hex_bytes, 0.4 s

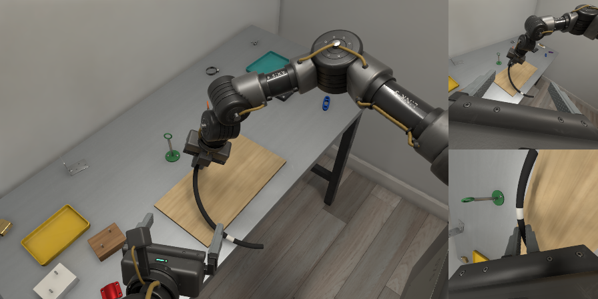R -107 805 644, -34 92 20, 92 37 -12, 11. L -93 553 309, 16 39 91, 98 1 -18, 110. Camera 1688, -3 76 65, 100 4 0

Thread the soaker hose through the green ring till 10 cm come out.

6D96EC81388C734492FFF800800800800800800000
